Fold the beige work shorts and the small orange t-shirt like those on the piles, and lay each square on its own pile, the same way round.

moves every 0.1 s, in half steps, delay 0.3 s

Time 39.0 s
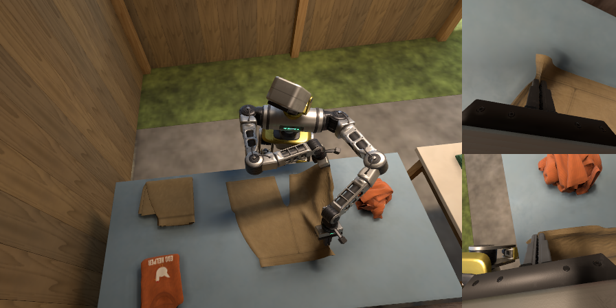C559 R602818418550587504508499400002e506771397 L588836321508594466402500478003e633761387

R443452494501500497500 L469472496493506500500
R441462494501500497500 L468478495492506498500
R441470494501500497500 L468484495492506498500
R439478495502500496500 L468490495492508498500
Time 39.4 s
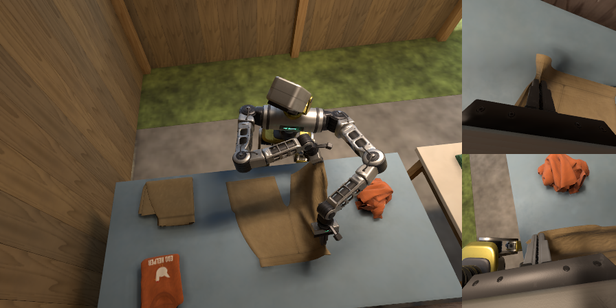C559 R591804417552585504508500400002e493767398 L582829321507591460402500482003e630757387

R439484495502500496500 L468492495493508500500e477490498
R438488493501500494500 L465494494493508500500e476494497
R437490491 L466494496493506500500e478498495
R438490493501500497500 L466494496493506500500
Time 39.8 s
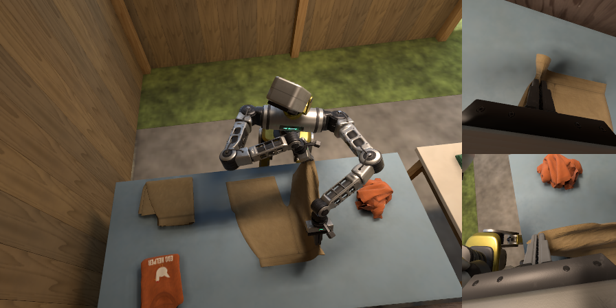C559 R576796415555584504508500400002e478767401 L574825320505588454401500488003e626755387

R436490494501500494500 L465494494493508500500
R436492494 L463496495493508500500
R438492493502498496500 L465498497493506500500
R439494495502498496500 L468498495493506500500
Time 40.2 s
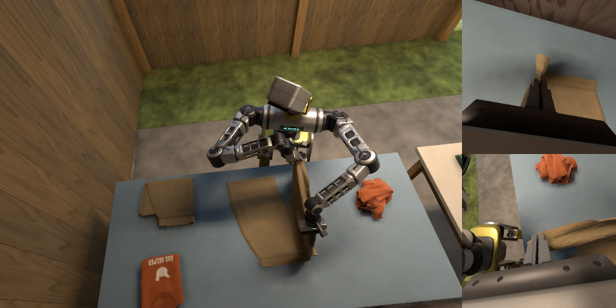C559 R562794414558582504508499400002e463770407 L566823319503586449400500493003e621754386

R439494495501500497500 L468498495494506499500
R441496494501500497500e449508553 L471498495494506499500
R446496495501500497500 L471498495494506499500
R449496495501500497500 L472498494494506499500
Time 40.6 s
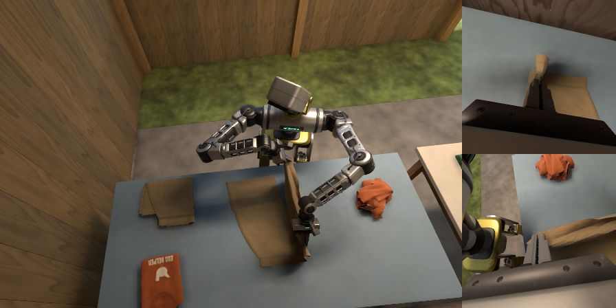C559 R548792412561579505508500400002e449775417 L558822318501583445400499498003e616755386

R452498496501500497500 L473498496496504501500
R455498496 L478498495496504501500
R462498496502500499500 L481500496496504501500
R477500498
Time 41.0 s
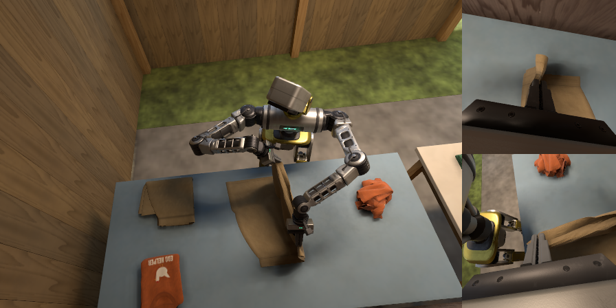C559 R536792411563578504508499400002e440778429 L552822318499582442400500502003e611755385

hold
hold
hold
L501500497
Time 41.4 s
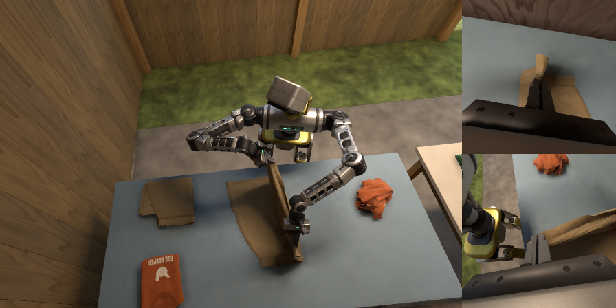C559 R529791411564577504508499400002e435779436 L548822317498580441400500503003e609756385

hold
hold
L503502498
hold
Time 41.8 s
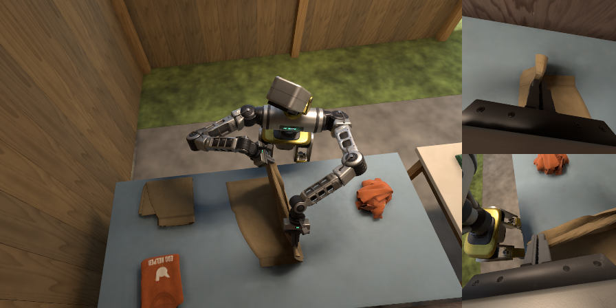C559 R529792411564577504508499400002e435779437 L548821317498580441400500503003e609756385

hold
hold
hold
hold
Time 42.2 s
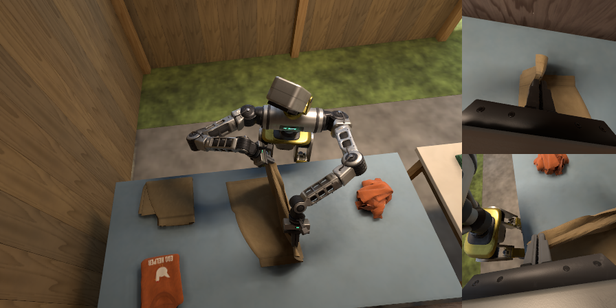C559 R529792411564577504508499400002e435779437 L548822317498580441400500503003e609756385

hold
hold
hold
R486504500502500499500 L493504497497502499500
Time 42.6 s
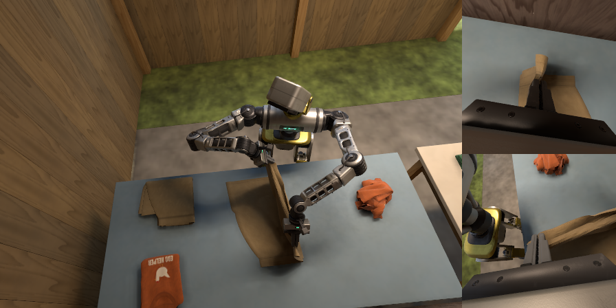C559 R529792411564577504508499400002e435779437 L548822317498580441400500503003e609756385

R469510496502498496500 L486506497
R456514495503498493500 L479508497496504501500
R452518496501500494500 L476510497496504501500
R449522495501500494500 L475512495494504499500
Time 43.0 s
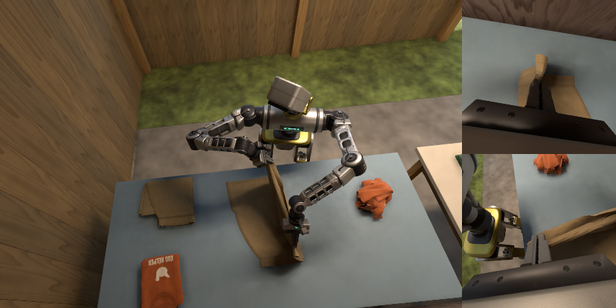C559 R527792410564576505508499400002e434780438 L547822317497580440400500504003e608756385

R448526494503500493500 L472514494494504499500
R444530491503500493500 L472516494496506501500
R442534492503500493500 L472518494496506501500
R443538494502498492500 L472518494494506499500
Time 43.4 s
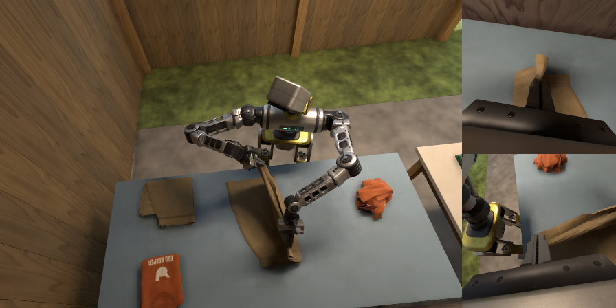C559 R516797409568573505508499400002e429782450 L541824317496578438400500507003e604758385

R443540494502498492500 L472522494493506500500
R448544494503500493500 L474522493493506500500
R452546496504500492500 L477524494494504499500
R455550496503500491500 L477524494496504501500
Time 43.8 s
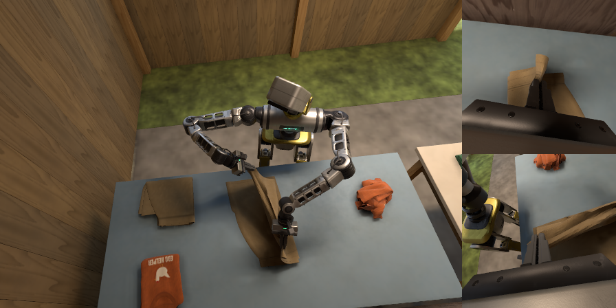C559 R504804407573568506509499400002e427782463 L534828316493576436401500511003e598762385

R456552495502500492500 L480526494496504501500
R461556495501500494500 L482528495497504499500e478520503
R463558495501500494500 L484528494e476520504
R465560497503500493500 L486530493497502499500e479522504
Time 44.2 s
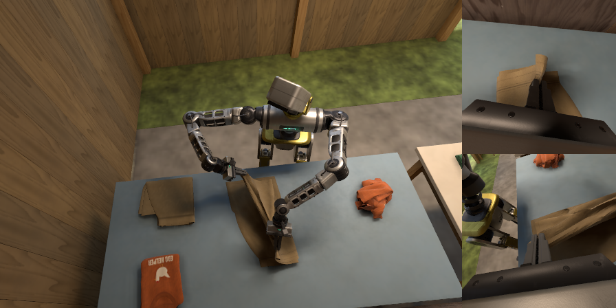C559 R495813406577563507508500400002e426781470 L529832316490574434401500514003e593766385

R467562498503498493500 L487530494497504499500e482526502
R473562499504498495500 L489530495e489532502
R476560499502500496500 L489530495e491538501
R481558500502500496500 L491528494497502499500
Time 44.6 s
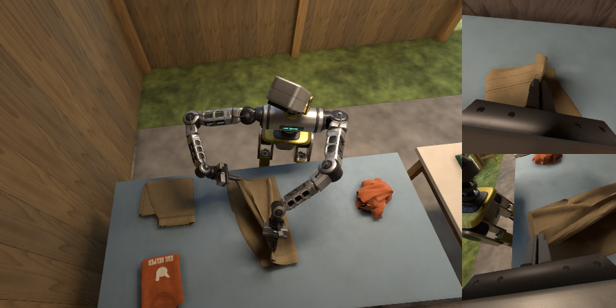C559 R487825405581559506508500400002e426782471 L524839315489573433401500517003e588771386

R484554501502500496500 L494526494
R486550500502500496500 L497524495
R488542500 L499518496500502500500
R495526503 L502510496
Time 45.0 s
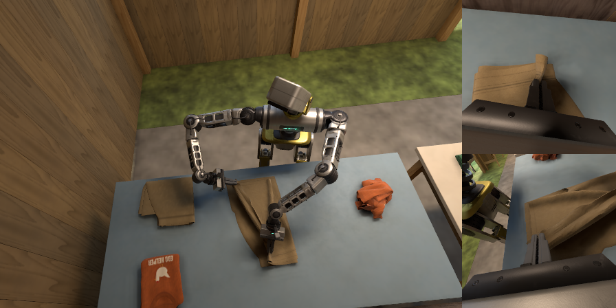C559 R481839404584555507508500400002e427786469 L521846315487573433402500519003e585778386

R498512504503498501500
hold
R499504503
R499504503501500502540 L504502495499500498540
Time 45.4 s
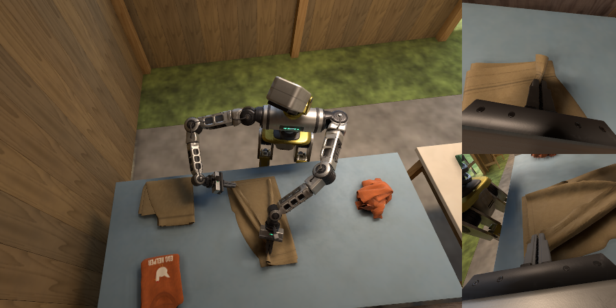C559 R479845404585553507508500400002e427789467 L520849315486573433402500520003e584781387

R499510503501500502540 L504504495499500498540
R499514503503500501535 L502506496499500498536
R502512499
L498502501
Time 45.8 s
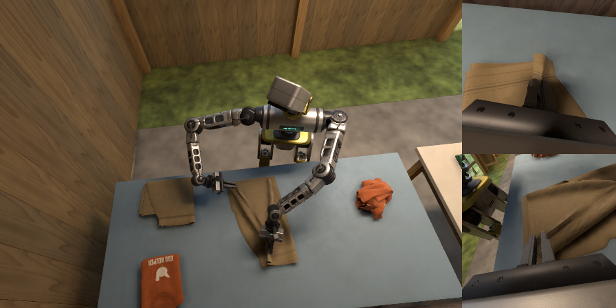C559 R479846405584553507508500400025e427790467 L520849315487573433402500520023e584781387

R497504499 L496500501
R496502501
R490496499 L496496501
R484490498 L496488501
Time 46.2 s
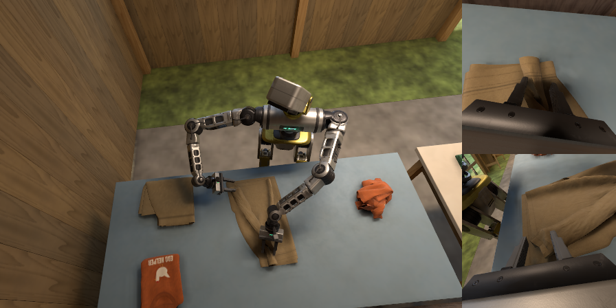C559 R479848405585553508508501400045e427791467 L520850314487573433402501520044e583782387

R476480497 L493474504
R469472496 L494462509
R466468496 L497458509
R469468496498500501500 L498460511
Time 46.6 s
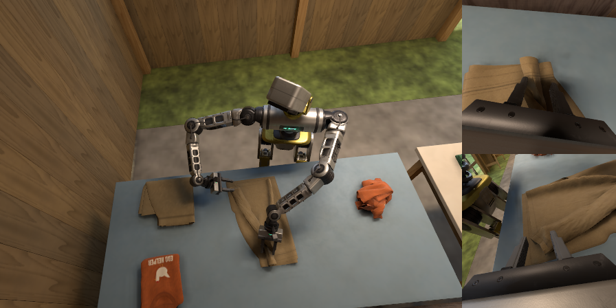C559 R476846404584553508508501400045e427790467 L518848315487573433402501520044e582782388

R471470495499502510500 L503464515504498499500
R471474495500502519500 L508468519509496499500
R473476496498502523500 L517472522512494500500
R473476496498504523500 L524472525512494500500
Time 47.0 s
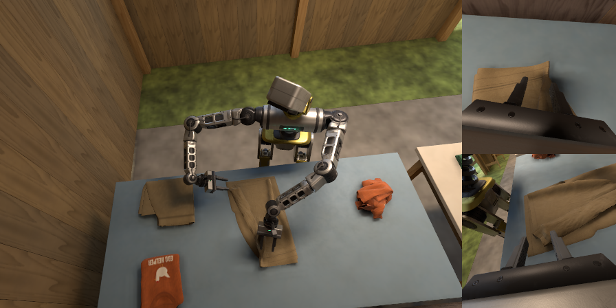C559 R469839404584554507508500400045e427788468 L518839317487573433402501520044e584775387

R473476496498504523500 L531472530511494498500
R476474497498504523500 L537476535511496498500
R478474495500504522500 L541476537511496498500
R478476495500504522500 L547476539509494499500
